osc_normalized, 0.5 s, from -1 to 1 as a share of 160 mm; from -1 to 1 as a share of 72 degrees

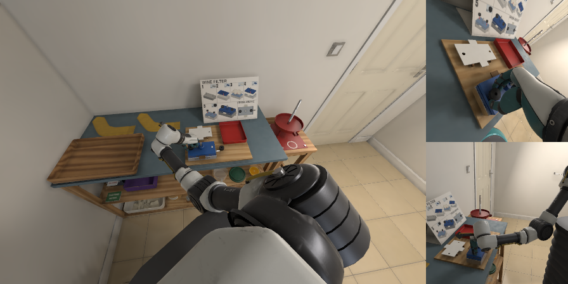R 519 -286 891, 0 0 -100, 0 -100 0, 27, tips 15 25 125, 24 68 126, 6 67 126, -10 40 66, -21 39 59. Base. Head -41 50. Camera 51 -54 1539, 49 -42 -77, -65 -76 0

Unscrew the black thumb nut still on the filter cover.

[0.002, -0.004, -0.001, 0.001, 0.002, 0.238, 0.83, 0.019, 0.189, -0.076, -0.015, -0.094, -0.031, 0.000, -0.082, -0.032, 0.001, -0.005, -0.027, 0.003, 0.004, -0.035, 0.000, 0.000, 0.000, 0.000, 0.000]
